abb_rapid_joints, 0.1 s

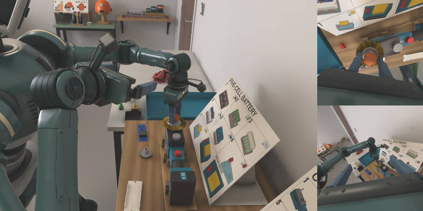R joints 53 41 -10 141 -96 74 27, 358 -85 1277, 48 84 -26, 85 -52 -12, 110. L joints 81 34 -75 89 -98 99 24, 507 157 1010, 0 0 -100, -50 -86 0, 45. Torso joints 435. Base. Camera 390 -604 1511, 6 86 -51, 100 -5 4
T_ROB_R: MoveAbsJ [53.1,41.4,-10.1,140.6,-95.7,74.0,26.6], vmax, fine, tool0;
T_ROB_R: g_MoveTo 110.0;
T_ROB_L: MoveAbsJ [80.8,33.7,-75.2,89.3,-98.0,99.3,23.7], vmax, fine, tool0;
T_ROB_L: g_MoveTo 44.5;
Set_torso [435.0];
Set_base [0.0,0.0,0.0];

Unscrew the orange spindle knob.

T_ROB_L: MoveAbsJ [81.5,33.9,-76.3,89.2,-97.3,98.6,-6.1], vmax, fine, tool0;
